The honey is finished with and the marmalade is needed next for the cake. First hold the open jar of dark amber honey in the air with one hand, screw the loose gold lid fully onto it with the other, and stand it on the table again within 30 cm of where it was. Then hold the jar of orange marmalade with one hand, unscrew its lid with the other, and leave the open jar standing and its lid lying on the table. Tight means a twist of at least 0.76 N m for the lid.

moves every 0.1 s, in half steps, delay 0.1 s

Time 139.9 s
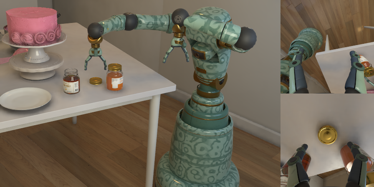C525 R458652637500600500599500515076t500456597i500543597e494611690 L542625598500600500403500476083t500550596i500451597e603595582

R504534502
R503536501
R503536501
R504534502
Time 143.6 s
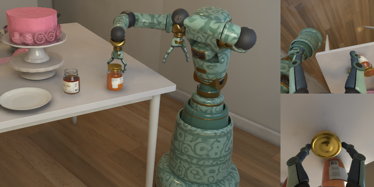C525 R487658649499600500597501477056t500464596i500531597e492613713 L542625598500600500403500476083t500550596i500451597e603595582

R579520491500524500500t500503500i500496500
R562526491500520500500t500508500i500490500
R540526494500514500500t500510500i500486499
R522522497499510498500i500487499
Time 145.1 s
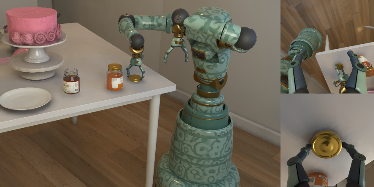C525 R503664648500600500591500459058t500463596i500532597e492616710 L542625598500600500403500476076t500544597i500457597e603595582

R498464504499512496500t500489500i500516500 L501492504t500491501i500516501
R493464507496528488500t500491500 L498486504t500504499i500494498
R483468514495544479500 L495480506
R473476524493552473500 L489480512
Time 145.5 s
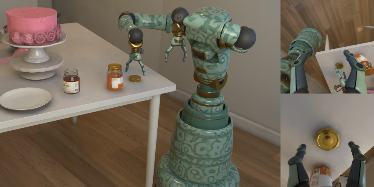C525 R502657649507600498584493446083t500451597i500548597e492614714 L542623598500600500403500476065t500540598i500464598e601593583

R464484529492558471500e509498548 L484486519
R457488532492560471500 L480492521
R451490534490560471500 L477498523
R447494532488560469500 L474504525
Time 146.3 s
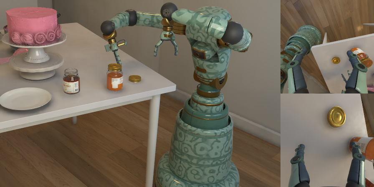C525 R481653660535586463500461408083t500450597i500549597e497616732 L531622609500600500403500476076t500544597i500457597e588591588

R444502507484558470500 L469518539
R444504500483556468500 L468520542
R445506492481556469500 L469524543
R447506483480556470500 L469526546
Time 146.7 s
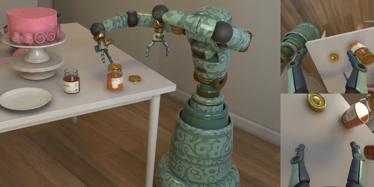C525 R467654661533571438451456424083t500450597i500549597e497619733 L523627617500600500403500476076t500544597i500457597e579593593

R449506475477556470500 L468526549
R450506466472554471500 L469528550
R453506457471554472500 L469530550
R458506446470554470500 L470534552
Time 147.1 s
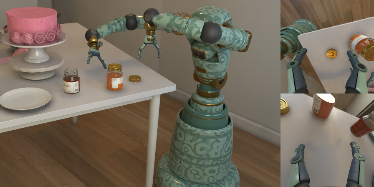C525 R455656654516551416417461461083t500450597i500549597e496623730 L515633628500600500403500476076t500544597i500457597e570596600

R462506439466552472500 L470534555
R465504429463550475500 L472536554
R470500421460550477500e492536450 L473538553
R477498421459548480500e495542447 L479538546
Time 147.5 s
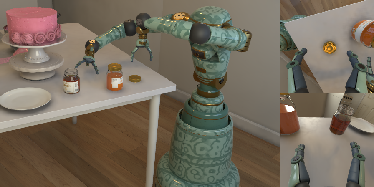C525 R446657639489526404403477505083t500450597i500549597e495631722 L507641640500600500403500476076t500544597i500457597e562600609

R483494427460544481500 L484538540
R493494444465538485500 L489532530
R497494468474528491500 L495522518
R500494486484514494500 L500512510
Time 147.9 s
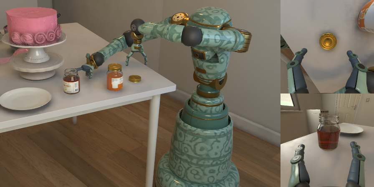C525 R442656625462504408408496538083t500450597i500549597e498644713 L503649647500600500403500476076t500544597i500457597e557604614

R501494494493506497500
hold
hold
hold
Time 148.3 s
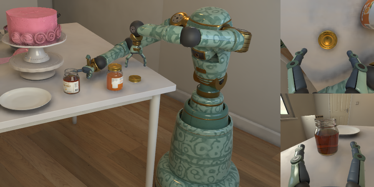C525 R442655624457500409409500543083t500450597i500549597e499646712 L503650648500600500403500476076t500544597i500457597e557605615

hold
hold
R504496499 L503498498
L505498497
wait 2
L503498501
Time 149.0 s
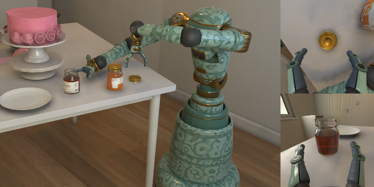C525 R442655623458500409409500542083t500450597i500549597e499646712 L503650648500600500403500476076t500544597i500457597e557605614

hold
R501498494 L503504501
R498498487 L502512499
R493498476 L503522498
R487498467 L503530498
R483498461 L502536499e495512506
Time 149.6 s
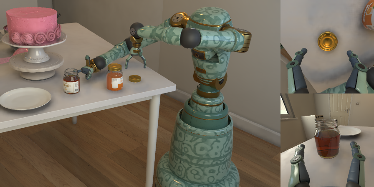C525 R440655619458500409409500542083t500450597i500549597e498645706 L503654648500600500403500476076t500544597i500457597e557607614

R484498460 L502538499e496514505
R485498461 L503536501e495524503
R485500464 L503534501
R489496474 L503524501
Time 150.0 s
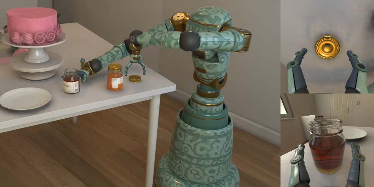C525 R436656611458500409409500542083t500450597i500549597e499642692 L503663647500600500403500476076t500544597i500457597e557611614

R496496483 L503514501
L503506501
R504496499 L504502499
hold
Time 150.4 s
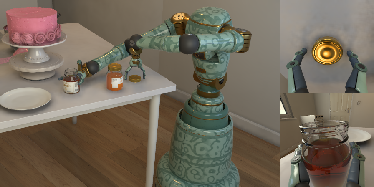C525 R434656607458500409409500542083t500450597i500549597e499640687 L503666647500600500403500476076t500544597i500457597e556612614

L503498501
hold
hold
R507498503
R508498504
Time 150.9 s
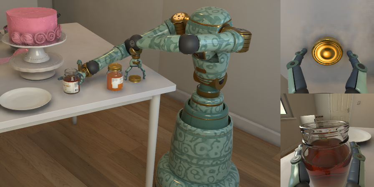C525 R434656607458500409409500542083t500450597i500549597e499640687 L503666647500600500403500476076t500544597i500457597e556612615

hold
hold
hold
Rt500505500i500495500 Lt500488500i500512500
hold
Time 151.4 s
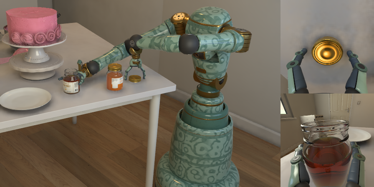C525 R435656607458500409409500542083t500451597i500549597e499641688 L503666647500600500403500476075t500543597i500457597e556612615

Ri500496500 Lt500490500i500510500
Rt500504500i500496500 Lt500493500i500514500
Ri500496500 Lt500478496i500536491
R506496501t500503500i500496500 Lt500463488i500550474
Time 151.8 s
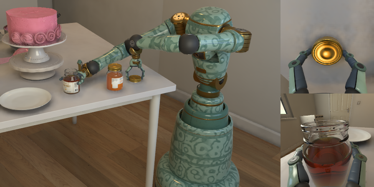C525 R435656607458500409409500542073t500458597i500541597e499641688 L503666647500600500403500476053t500533597i500469597e556612615

Rt500503499i500496499 Lt500461485i500551470
Ri500497500 Lt500461484i500550469
Rt500503500i500496500 Lt500466488i500545477
Rt500503500i500495500 Lt500473493i500539485
Rt500503500 Lt500479496i500532491
Ri500501500 Lt500483498i500526495
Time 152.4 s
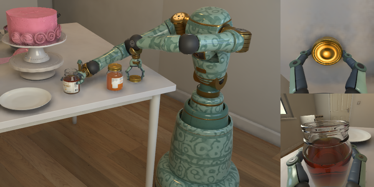C525 R435656607458500409409500542062t500463596i500536597e499641688 L503666647500600500403500476052t500532596i500469597e556612615

Rt500515500i500476498 Lt500486498i500522496
Rt500531495i500455485 Lt500488499i500519497
Rt500541487i500445469 Li500518497
hold
Rt500538486i500447467 Lt500487499i500519497
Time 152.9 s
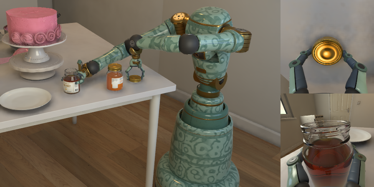C525 R435656607458500409409500542054t500468596i500533596e499641688 L503666647500600500403500476053t500532596i500468597e556612615

Rt500537487i500447468 Lt500486499i500520497
Rt500536488i500446469 Lt500485499i500521497
Li500522497
hold
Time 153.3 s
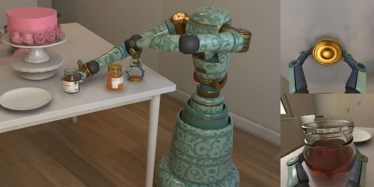C525 R435656607458500409409500542054t500470595i500535595e499641688 L503666647500600500403500476053t500532596i500468597e556612615

R507490503 L504490499500498500500
R507476503500498500500 L504478499500494500500i500523496
R512452504498494501500 L507458500500488500500t500484498
R521430505498490501500 L512434496500480500500
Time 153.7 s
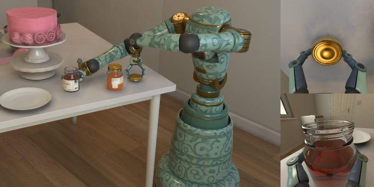C525 R435651608459500409409500541054t500470595i500535595e497639691 L503661647500600500404500471053t500532596i500468597e557609614

R531418510500486500500 L517416496500474500500
R542420512501484502500 L522410492500472500500
R553430517501484502500e483448553 L528410491500468500500
R564440519502484499500e488444557 L529412490500466500500
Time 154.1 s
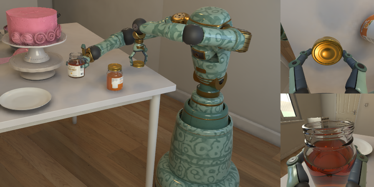C525 R443635610470500405405499530054t500470595i500535595e493629704 L507642646500600500413500451053t500532596i500468597e561599611

R572448523502482499500e495454557 L530416487500466500500
R580456525500480500500e500470549 L531420486500466500500
R586464523500480500500e503474547 L529424485500466500500
R589472523500480500500e506478547 L526430485500466500500
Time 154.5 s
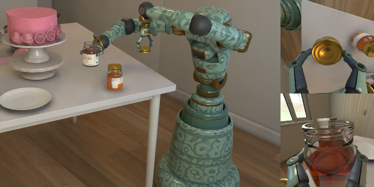C525 R460626616483500401401500517054t500470595i500535595e493621717 L513625643500600500428500430053t500532596i500468597e566588609

R589478523500480500500e508484543 L523434484500466500500
R591482522500480500500 L520436484500468500500
R592486521500478500500 L517440483500468500500t500485499i500522497
R592492521500478500500 L512446482500468500500
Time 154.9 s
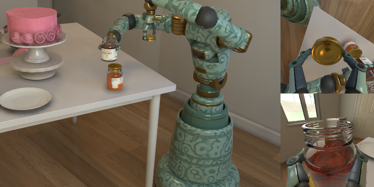C525 R480623621499500400400500501054t500470595i500535595e494619726 L517611640500600500448500415053t500532596i500468597e571581609

R592494521501478502500 L507448483500468500500
R593496518501478502500 L503450483500470500500
R592498517500476500500 L497456482500470500500t500484498i500523496
R592502517500474500500 L493464483500468500500
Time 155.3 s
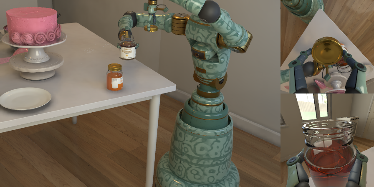C525 R497622625513500401401500487054t500470595i500535595e496618731 L518602636500600501467501406053t500532597i500468597e573577610

R583504515500474500500 L489476484498468501500
R571504512500474500500 L486494487498470501500
R551502506500476500500 L489514491500474500500
R528500502501484502500 L494532495500484500500
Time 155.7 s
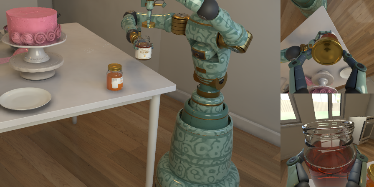C525 R514623629534500406406500466054t500470595i500535595e497617732 L514599633500600500492500400053t500532597i500468597e571576614

R514500500501492502500 L499538498500492500500
L502536499
L504526499
L506514501
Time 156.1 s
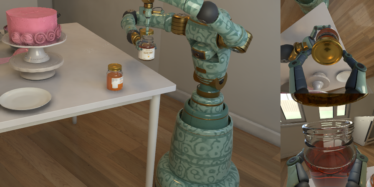C525 R516624629537500407407500463054t500470595i500535595e496616732 L513607632500600500496500400053t500532597i500468597e571579611

L503506501
hold
hold
hold
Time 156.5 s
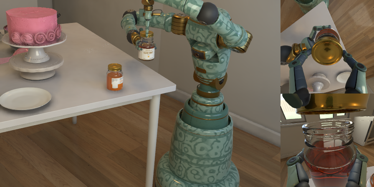C525 R516624629537500407407500463054t500470595i500535595e496616732 L513608632500600500495500400053t500532597i500468597e571579610

hold
hold
R502498499
hold
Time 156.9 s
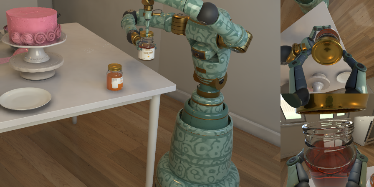C525 R516624629537500407407500463054t500470595i500535595e496616732 L513608632500600500495500400053t500532597i500468597e571579610

hold
hold
L504500499
L504504499
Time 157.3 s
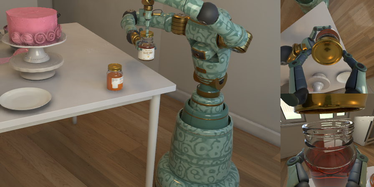C525 R516624629537500407407500463054t500470595i500535595e496616732 L513608632500600500495500400053t500532597i500468597e571579610

L504508499
L504510499
L504512499
L504512499
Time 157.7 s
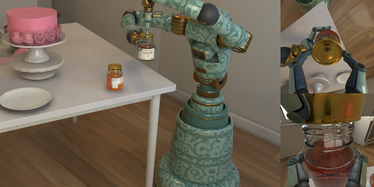C525 R516624629537500407407500463054t500470595i500535595e496616732 L514610632500600500495500400053t500532597i500468597e571580609

L503510501
L503508501500502500500
L503504501500512500500
L504500499501526502500
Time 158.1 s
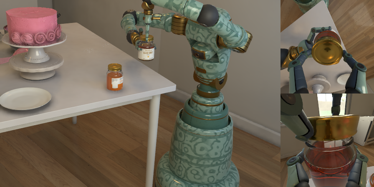C525 R516624629537500407407500463054t500470595i500535595e496616732 L514612632500600500492500400053t500532597i500468597e571581609

L503500501501552502500
L503500501500576500500
L503500501500592500500
L503500501500600500500
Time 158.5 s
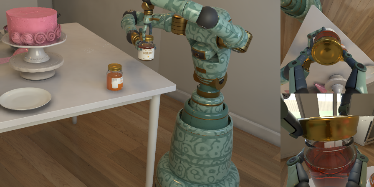C525 R516624629537500407407500463054t500470595i500535595e496616732 L513612632500600500443500418053t500532597i500468597e570583608

L503500501500602500500
L503500501500604500500
L503500501500604500500e498504501
L503500501501604502500e499496503
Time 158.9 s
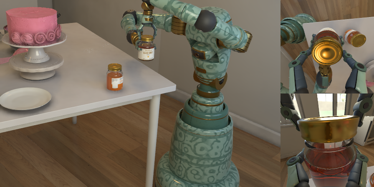C525 R516624629537500407407500463054t500470595i500535595e496616732 L513612632500600500404500472053t500532596i500468597e569586607

L503498501501604502500
L503500501500604500500e497504502
L503500501500604500500
L503498501500604500500e497504502
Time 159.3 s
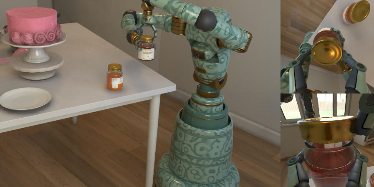C525 R516624629537500407407500463054t500470595i500535595e496616732 L513612632500600500417500556053t500532597i500468597e569586607

L503500501501604502500e498500501
L503500501501604502500e503498501
L503500501500604500500
L504500502500604500500e498504501
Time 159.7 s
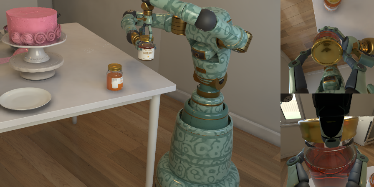C525 R516624629537500407407500463054t500470595i500535595e496616732 L513613632500600500481500598053t500532596i500468597e569586607

L504500502501604502500
L506498501501604502500e496508498
L504500499500604500500e498502501
L503500501500604500500e499498503
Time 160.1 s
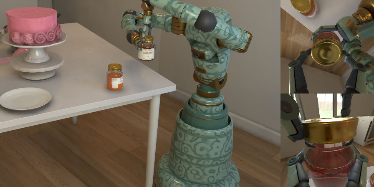C525 R516624629537500407407500463054t500470595i500535595e496616732 L513613633500600500556500583053t500532596i500468597e569586607

L504498502500600500500
L506500501501592502500
L504500499501570502500e500500500
L504498499500546500500
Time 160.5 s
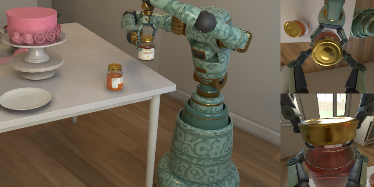C525 R516624629537500407407500463054t500470595i500535595e496616732 L513613633500600500595500532053t500532596i500468597e569586607

R503498501500498500500 L504498499500524500500
R503498501
hold
L503498501500502500500
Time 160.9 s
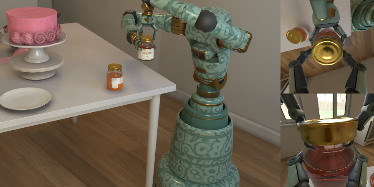C525 R516624629537500407407500463052t500470595i500534595e496616732 L513613633500600500598500522053t500532596i500468597e569586607

hold
hold
L503498501525492507500t500488499i500518498e512508479
L501500502549482515500t500496500i500506500
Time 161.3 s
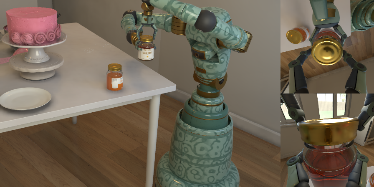C525 R515624629537500407407500463052t500470595i500534595e496616732 L513613633498600508597500524053t500532596i500468597e570586605

L500500500560478517500t500501500i500499500
L499500503562478520500t500503500i500497500
L499502503563478524500t500504500i500494500
L499502503563478527500t500513500i500486500
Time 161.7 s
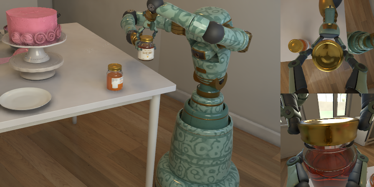C525 R516624629538500407407500462052t500470595i500534595e496616732 L512613634478584549591500540060t500536596i500465597e578598592

L501502504559478529500i500488500
L501502504559476532500t500507500
L501504504558476535500t500501500
L499504506555478537500
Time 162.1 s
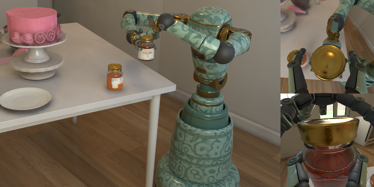C525 R516624629538500407407500462052t500470595i500534595e496616732 L511613635450547573583501556083t500547597i500454597e588615584

L499502506552478537500e536580489
L499502506547480536500
L499502506535484529500
L499500503523488518500
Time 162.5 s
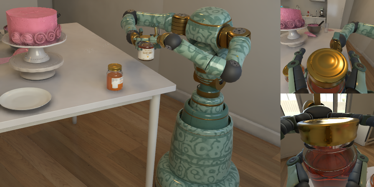C525 R516624629538500407407500462052t500470595i500534595e496616732 L510614636432506573574500568083t500547597i500453597e595631583

L501498502511494509500
hold
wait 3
L502498503
hold
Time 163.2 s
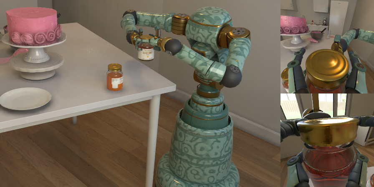C525 R516624629538500407407500462052t500470595i500534595e496616732 L510614636430500572572500570083t500547597i500453597e595633583

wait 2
Lt500495500i500505500
hold
Lt500496500i500505500
Lt500497500i500504500
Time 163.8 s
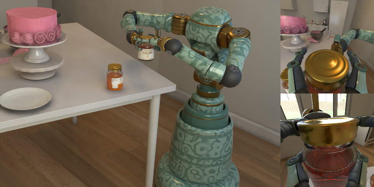C525 R516624629538500407407500462052t500470595i500534595e496616732 L510614637430500572572500570071t500541597i500460597e595633583

Li500505500
Lt500498500i500505500
Lt500497500i500505500
Li500505500
Lt500497500i500505500
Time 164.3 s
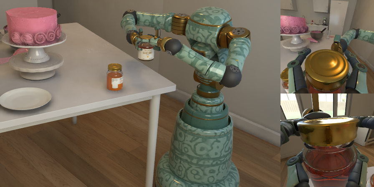C525 R516624629538500407407500462052t500470595i500534595e496616732 L510614637430500572572500570061t500538597i500465597e595633583

Lt500497500i500505500
Lt500497500i500505500
Lt500497500i500505500
Lt500502500i500505500
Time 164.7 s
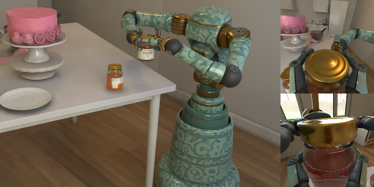C525 R516624629538500407407500462052t500470595i500534595e496616732 L510614637430500572572500570053t500535597i500471597e595633583

Rt500534487i500446472 Li500505500
Li500505500
Li500505500
Lt500496500i500502500
